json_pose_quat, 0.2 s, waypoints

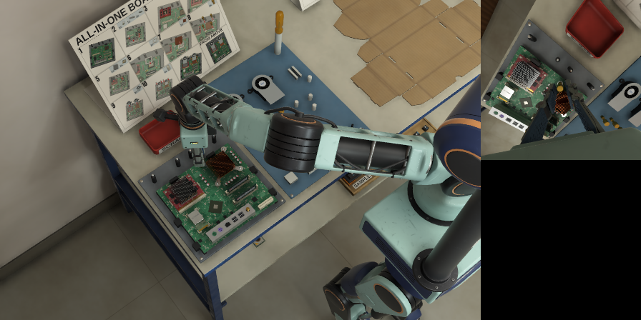R 513 310 74, 1 -1 -100, 81 -58 1, 23. Base. Camera -185 678 1521, 38 -27 -88, -61 -80 -2
{"arm": {"position": [0.513, 0.310, 0.074], "rotation": [0.004, 0.890, 0.456, 0.003], "gripper": 0.023}, "base": [0.000, 0.000, 0.000]}

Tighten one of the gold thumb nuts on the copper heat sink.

{"arm": {"rotation": [0.004, 0.858, 0.513, 0.003]}}
